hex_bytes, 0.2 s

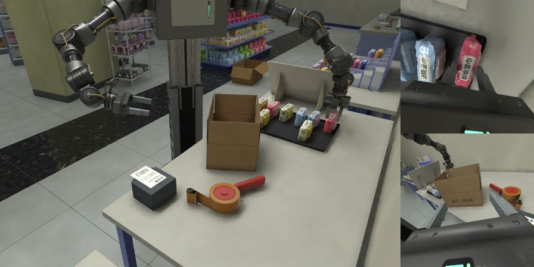R -204 447 995, 97 21 8, 8 0 -100, 99. L 682 636 1288, 0 100 0, 81 0 -58, 44. Base. Camera 1494, 0 49 87, 100 0 0

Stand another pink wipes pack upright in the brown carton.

8008008008008008001AB8028007F8800800800AC6800800800
